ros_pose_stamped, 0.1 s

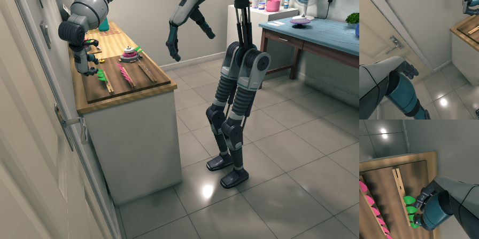R 719 -220 950, -50 -73 -47, 55 16 -82, 15, tips 21 40 153, 34 76 155, 9 76 154. L 418 351 1147, -30 0 -95, -95 0 30, 119, tips 22 14 152, 30 -130 154, 6 -130 154. Base. Camera 780 1089 1398, -30 -77 -56, -91 41 -7
right_pose: {position: {x: 0.7188, y: -0.2195, z: 0.9501}, orientation: {x: -0.401, y: -0.758, z: 0.512, w: 0.056}}
right_gripper: {position: 0.0150}
right_thumb: {thumb_x: 0.0211, thumb_y: 0.0405, thumb_z: 0.1529}
right_index: {index_x: 0.0336, index_y: 0.0756, index_z: 0.1547}
right_middle: {middle_x: 0.0090, middle_y: 0.0762, middle_z: 0.1545}
left_pose: {position: {x: 0.4182, y: 0.3513, z: 1.1469}, orientation: {x: 0.698, y: -0.700, z: -0.105, w: 0.107}}
left_gripper: {position: 0.1190}
left_thumb: {thumb_x: 0.0215, thumb_y: 0.0136, thumb_z: 0.1519}
left_index: {index_x: 0.0299, index_y: -0.1296, index_z: 0.1536}
left_middle: {middle_x: 0.0058, middle_y: -0.1301, middle_z: 0.1545}
base: {forward: 0.0000, left: 0.0000, turn_left: 0.000}

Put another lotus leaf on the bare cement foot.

right_pose: {position: {x: 0.7284, y: -0.2088, z: 0.9021}, orientation: {x: -0.374, y: -0.771, z: 0.513, w: 0.039}}
right_gripper: {position: 0.0154}
right_thumb: {thumb_x: 0.0211, thumb_y: 0.0402, thumb_z: 0.1529}
right_index: {index_x: 0.0336, index_y: 0.0760, index_z: 0.1542}
right_middle: {middle_x: 0.0090, middle_y: 0.0753, middle_z: 0.1545}
left_pose: {position: {x: 0.4186, y: 0.3504, z: 1.1478}, orientation: {x: 0.698, y: -0.700, z: -0.105, w: 0.107}}
base: {forward: 0.0001, left: -0.0001, turn_left: 0.000}
